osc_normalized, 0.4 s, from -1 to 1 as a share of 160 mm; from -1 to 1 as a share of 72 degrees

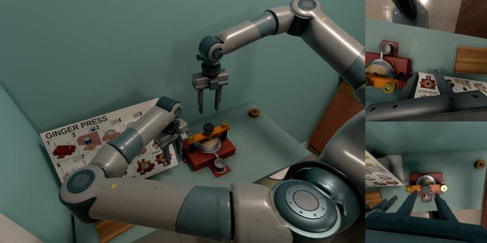R 567 39 278, 0 0 -100, -34 -94 0, 58. L 532 247 146, 1 0 -100, -15 99 0, 50. Base. Camera 52 491 841, 62 -39 -68, -56 -83 -4

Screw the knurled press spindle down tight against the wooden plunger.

[0.029, -0.008, -0.005, 0.000, 0.000, 0.000, 0.09, 0.000, 0.000, 0.000, 0.000, 0.000, 0.000, 0.22, 0.000, 0.000, 0.000]
